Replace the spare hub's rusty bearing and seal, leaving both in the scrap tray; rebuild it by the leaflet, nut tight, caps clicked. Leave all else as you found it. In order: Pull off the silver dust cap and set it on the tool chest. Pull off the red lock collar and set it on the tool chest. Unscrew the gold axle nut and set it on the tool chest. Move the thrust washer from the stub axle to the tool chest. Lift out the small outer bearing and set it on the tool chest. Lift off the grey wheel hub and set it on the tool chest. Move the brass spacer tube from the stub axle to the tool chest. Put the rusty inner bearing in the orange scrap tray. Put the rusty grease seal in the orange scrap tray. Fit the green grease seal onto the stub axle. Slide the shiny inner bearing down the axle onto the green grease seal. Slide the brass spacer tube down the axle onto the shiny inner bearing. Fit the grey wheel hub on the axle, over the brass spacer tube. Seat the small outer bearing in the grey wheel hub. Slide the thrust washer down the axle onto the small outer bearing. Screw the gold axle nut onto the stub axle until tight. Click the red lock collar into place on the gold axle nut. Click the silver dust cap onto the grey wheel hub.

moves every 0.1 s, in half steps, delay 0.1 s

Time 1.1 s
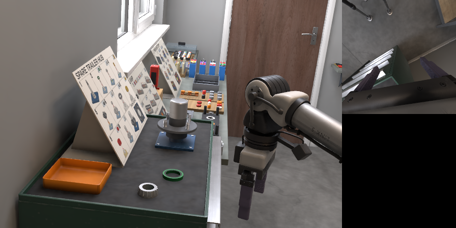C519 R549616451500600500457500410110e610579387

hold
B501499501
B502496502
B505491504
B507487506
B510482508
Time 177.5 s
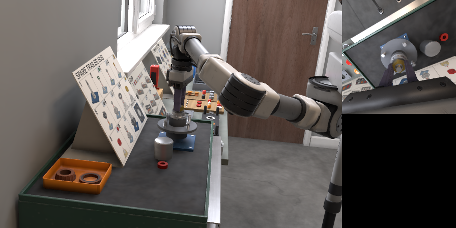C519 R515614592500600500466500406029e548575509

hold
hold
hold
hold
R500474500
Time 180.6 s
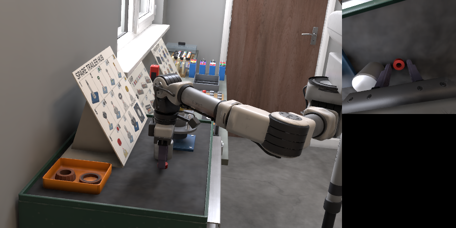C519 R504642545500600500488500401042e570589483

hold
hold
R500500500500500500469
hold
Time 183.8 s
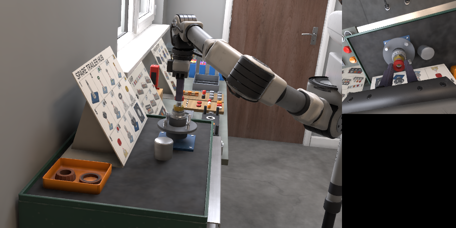C519 R515607592500600500488500401029e552566510

R500528500
R500520500
R500524500
R500526500
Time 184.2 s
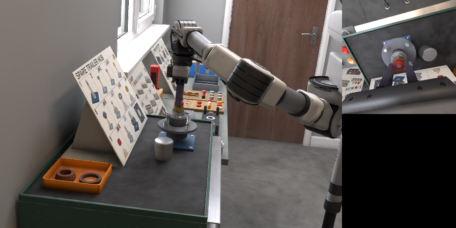C519 R515610592499600500488500401029e551567510

R500522500
R500516500
R502508500
R502502500
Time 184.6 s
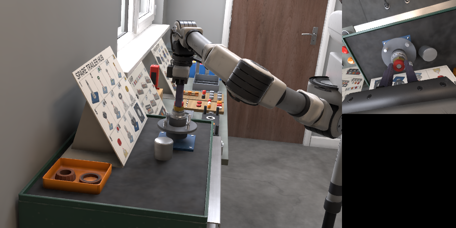C519 R515610592499600500488500401029e551567510

R502500500
R502498500
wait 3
R502496500
hold
hold
R500500500500500500500
hold
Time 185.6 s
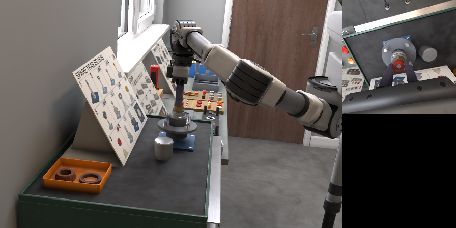C519 R515610592499600500488500401029e552567510

hold
hold
R500500500500500500513
hold
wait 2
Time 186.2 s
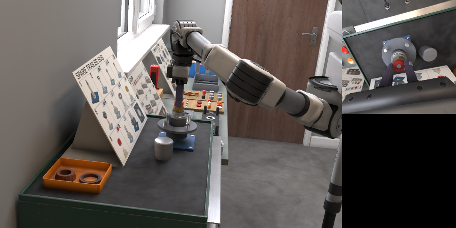C519 R515610592499600500488500401041e551567510

hold
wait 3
R502486500
R500472496500500500530
R494464483500498500500
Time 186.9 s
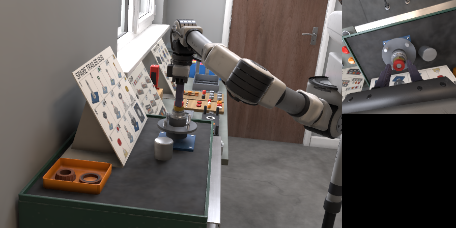C519 R515608592499600500488500401042e552567510

R486472463500494500500
R477488436500488500500
R471508417500482500500
R468528409498478500500
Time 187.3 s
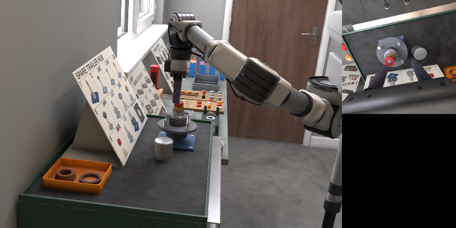C519 R511604580499600501496501400072e556566504

R469544413498478500500
R472560427500480500500
R478568442500482500500
R488564463500486500500
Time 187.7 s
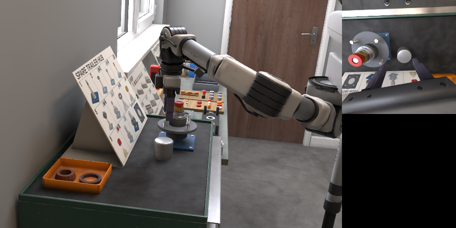C519 R505615565499600500510500401072e561573495

R494552483500492500500
R497530494
R500514498
R500504500
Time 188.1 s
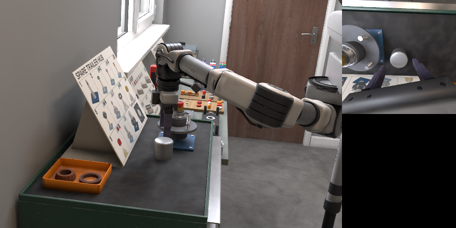C519 R504623563500600500514500401072e562576493

hold
hold
hold
hold
R500526500500498500500e498500502
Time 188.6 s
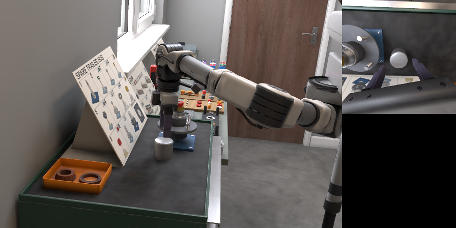C519 R504623563499600500514500401072e562576493

R500552502e496514498
R500568500
R500564500500500500460
R500544500500500500460
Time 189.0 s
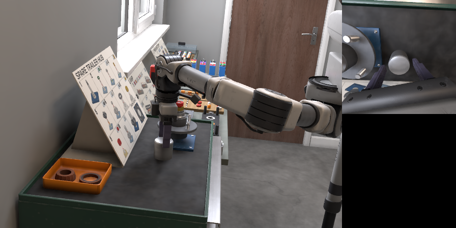C519 R504633563500600500514500401072e561579492

R500520500500500500460
R500504500500500500460
R500502500500500500460
R500502500500500500490
R500502500500500500490
R500502500500500500490
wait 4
R500478502500502500500
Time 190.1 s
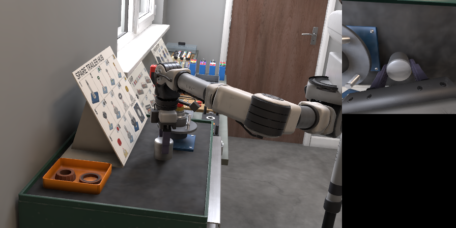C519 R504637563500600500514500401056e561581492

R501450506500504500500
R506416517500508500500
R511398529500512500500
R517392544500518500500
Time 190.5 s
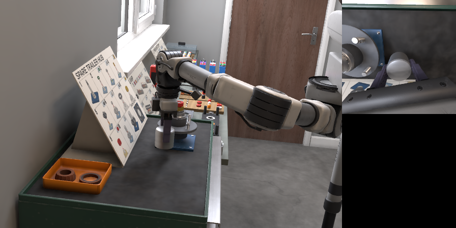C519 R505623566500600500509500400056e560575494

R520396554500520500500
R523404566500520500500
R526412574500518500500
R529428579500516500500
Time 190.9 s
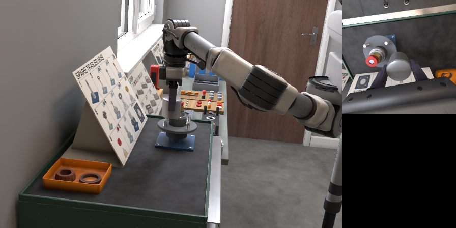C519 R510603578499600500496500400056e557566503

R529446579500514498500
R523480562500510498500
R514508539500506500500
R506518517
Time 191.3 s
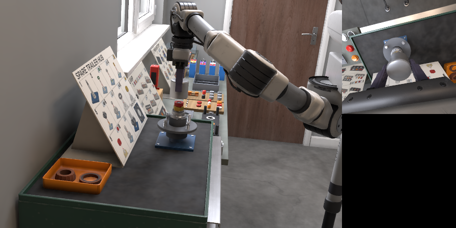C519 R515597591500600500488500401056e553562512

R503512506
hold
hold
hold
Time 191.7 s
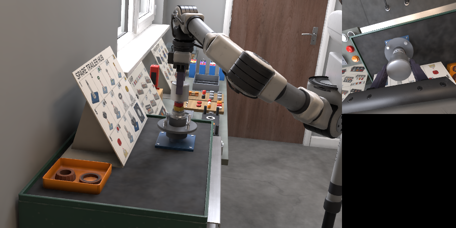C519 R515599592500600500488500401056e552562512

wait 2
R502518500
R502538500e499510494
R500552500
R500552498
